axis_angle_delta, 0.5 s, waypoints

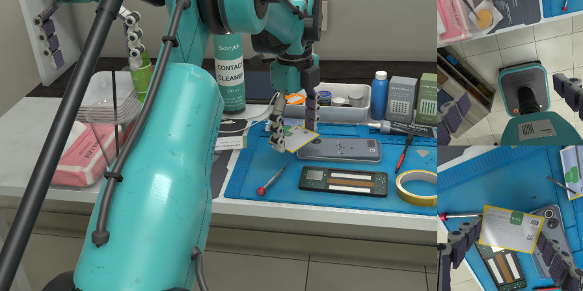R 732 -227 823, 1 0 -100, 83 -56 1, 84. L 507 45 1058, 0 0 -100, 0 -100 0, 116. Camera -175 -328 1364, 82 23 -52, 23 -97 -8

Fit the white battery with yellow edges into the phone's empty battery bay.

right position: -2.5 -5.5 -0.2; rotation: 0.01 0.01 -1.00 34.6; gripper: 8.0
left position: 0.0 0.0 0.0; rotation: -0.06 -0.99 -0.08 0.1
